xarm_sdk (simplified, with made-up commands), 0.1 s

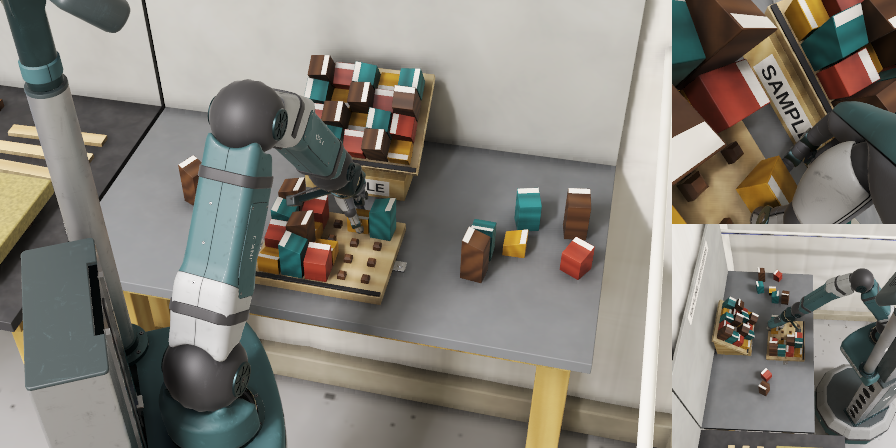R 391 441 48, 22 -8 -97, 34 94 0, 22, tips 15 21 124, 15 71 125, 7 45 63. Base. Camera 52 -913 1270, 16 73 -66, 97 -25 -4
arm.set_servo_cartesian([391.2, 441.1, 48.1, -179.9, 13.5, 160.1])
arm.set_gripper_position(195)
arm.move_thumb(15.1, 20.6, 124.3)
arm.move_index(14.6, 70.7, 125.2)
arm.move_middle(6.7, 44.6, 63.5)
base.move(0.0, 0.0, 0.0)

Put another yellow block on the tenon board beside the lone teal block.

arm.set_servo_cartesian([391.1, 440.3, 46.9, -180.0, 13.3, 160.2])
arm.set_gripper_position(61)
arm.move_thumb(17.1, 46.6, 117.3)
arm.move_index(18.6, 45.7, 117.2)
arm.move_middle(6.7, 44.3, 63.6)
